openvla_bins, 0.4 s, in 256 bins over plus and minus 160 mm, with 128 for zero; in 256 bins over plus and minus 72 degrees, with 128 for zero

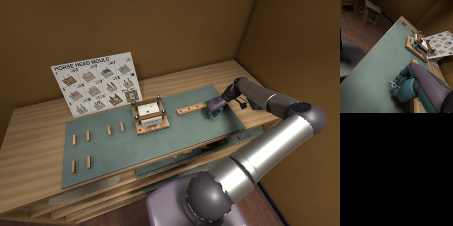R 244 20 903, 0 62 78, -98 17 -13, 4, tips 15 33 124, 16 60 126, 6 44 70, -10 40 62, -21 39 56. Base. Camera 752, 0 -62 -78

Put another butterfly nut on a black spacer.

87 110 99 128 127 127 0 128 125 129 127 132 130 128 128 126 128 128 127 127 129 128 128 128 128
